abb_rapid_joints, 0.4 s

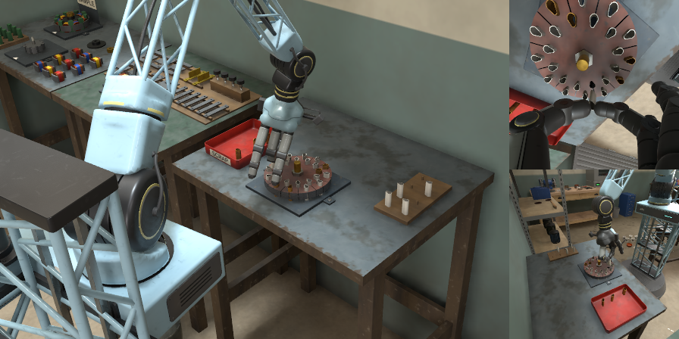R joints -17 41 -14 106 32 41 143, 681 121 921, -7 19 -98, -95 -30 1, 3, tips 0 -17 159, 30 95 176, 0 10 161, -30 96 176. Torso joints 560. Camera -485 -715 1814, 66 52 -54, 58 -81 -7
MoveAbsJ [-16.8,41.0,-13.9,106.4,31.7,41.1,143.3], vmax, fine, tool0;
g_MoveTo 3.4;
Set_thumb [0.0,-16.7,158.9];
Set_index [30.3,94.9,175.9];
Set_middle [0.0,9.9,160.7];
Set_ring [-30.3,95.8,176.0];
Set_torso [559.6];

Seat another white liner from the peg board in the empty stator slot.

MoveAbsJ [-16.0,42.5,-13.1,106.2,32.6,40.0,142.2], vmax, fine, tool0;
g_MoveTo 0.0;
Set_thumb [0.0,-6.8,152.8];
Set_index [30.3,94.9,176.0];
Set_middle [0.0,-5.0,151.7];
Set_ring [-30.3,95.7,176.0];
